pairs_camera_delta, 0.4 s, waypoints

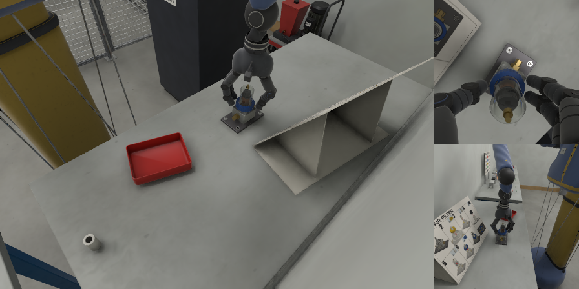R 90 -138 771, -4 62 78, -95 -28 17, 64, tips 0 -44 176, 15 42 178, -15 42 178. Camera 590, 4 -62 -78

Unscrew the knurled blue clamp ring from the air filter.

position x=-1 y=+1 z=+0 rotation rx=-2.0 ry=+29.3 rz=+36.5 grip=+1 thumb thumb_x=+0 thumb_y=+0 thumb_z=+0 index index_x=+0 index_y=+0 index_z=+0 middle middle_x=+0 middle_y=+0 middle_z=+0
